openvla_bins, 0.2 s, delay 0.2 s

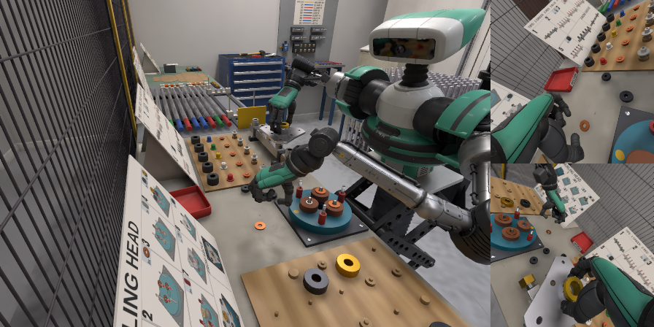R 129 -122 899, -1 88 48, -71 33 -63, 39, tips 15 20 124, 23 73 125, 6 74 125, -10 43 55, -22 42 51. L 63 102 664, -2 88 48, 95 17 -27, 21, tips 17 -22 107, 17 -72 108, 6 -44 75, -10 -40 66, -21 -39 60. Base. Camera 480, 1 -88 -48

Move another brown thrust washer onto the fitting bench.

128 128 128 128 128 128 64 128 128 128 128 128 128 128 128 128 128 128 128 128 128 128 164 126 132 127 147 138 56 128 128 128 128 128 128 128 128 128 128 128 128 128 128 128 128 128 128
